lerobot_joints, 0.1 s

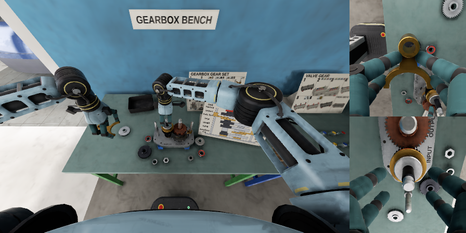R joints 87 1 -100 64 -88 80 64, 504 45 232, 0 0 -100, -100 0 0, 51, tips 19 -34 131, 19 34 131, -19 33 131, -19 -34 131. L joints 111 72 -109 125 -85 87 51, 392 272 320, 1 0 -100, 100 0 1, 15, tips 19 16 129, 19 -15 128, -19 -37 131, -19 38 131. Torso joints 855. Base. Head 0 52. Camera 130 2 729, 62 0 -78, 0 -100 0
{"right_j1.pos": 87.4, "right_j2.pos": 0.8, "right_j3.pos": -100.0, "right_j4.pos": 64.5, "right_j5.pos": -88.0, "right_j6.pos": 80.1, "right_j7.pos": 63.6, "right_grip.pos": 46, "right_thumb_x.pos": 18.5, "right_thumb_y.pos": -33.8, "right_thumb_z.pos": 130.9, "right_index_x.pos": 18.6, "right_index_y.pos": 33.7, "right_index_z.pos": 131.2, "right_middle_x.pos": -18.6, "right_middle_y.pos": 33.5, "right_middle_z.pos": 131.3, "right_ring_x.pos": -18.6, "right_ring_y.pos": -33.6, "right_ring_z.pos": 131.3, "left_j1.pos": 111.1, "left_j2.pos": 72.4, "left_j3.pos": -109.2, "left_j4.pos": 124.8, "left_j5.pos": -84.7, "left_j6.pos": 87.0, "left_j7.pos": 51.3, "left_grip.pos": 13, "left_thumb_x.pos": 18.8, "left_thumb_y.pos": 16.4, "left_thumb_z.pos": 128.6, "left_index_x.pos": 18.6, "left_index_y.pos": -14.5, "left_index_z.pos": 128.0, "left_middle_x.pos": -18.6, "left_middle_y.pos": -37.2, "left_middle_z.pos": 131.1, "left_ring_x.pos": -18.6, "left_ring_y.pos": 38.3, "left_ring_z.pos": 131.0, "t1.pos": 854.9, "forward.pos": 0.0, "left.pos": 0.0, "turn_left.pos": 0.0, "pan.pos": 0.1, "tilt.pos": 51.5}

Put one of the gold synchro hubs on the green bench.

{"right_j1.pos": 83.0, "right_j2.pos": -0.7, "right_j3.pos": -102.5, "right_j4.pos": 61.3, "right_j5.pos": -90.4, "right_j6.pos": 75.8, "right_j7.pos": 62.7, "right_grip.pos": 46, "right_thumb_x.pos": 18.5, "right_thumb_y.pos": -33.6, "right_thumb_z.pos": 130.9, "right_index_x.pos": 18.6, "right_index_y.pos": 33.7, "right_index_z.pos": 131.3, "right_middle_x.pos": -18.6, "right_middle_y.pos": 33.8, "right_middle_z.pos": 131.3, "right_ring_x.pos": -18.6, "right_ring_y.pos": -33.6, "right_ring_z.pos": 131.4, "left_j1.pos": 111.1, "left_j2.pos": 72.4, "left_j3.pos": -109.2, "left_j4.pos": 124.8, "left_j5.pos": -84.6, "left_j6.pos": 87.1, "left_j7.pos": 51.3, "left_grip.pos": 0, "left_thumb_x.pos": 18.8, "left_thumb_y.pos": 13.8, "left_thumb_z.pos": 127.3, "left_index_x.pos": 18.6, "left_index_y.pos": -9.4, "left_index_z.pos": 125.9, "left_middle_x.pos": -18.6, "left_middle_y.pos": -15.0, "left_middle_z.pos": 127.1, "left_ring_x.pos": -18.6, "left_ring_y.pos": 15.8, "left_ring_z.pos": 127.0, "t1.pos": 855.0, "forward.pos": 0.0, "left.pos": -0.1, "turn_left.pos": 0.0, "pan.pos": 0.1, "tilt.pos": 51.5}
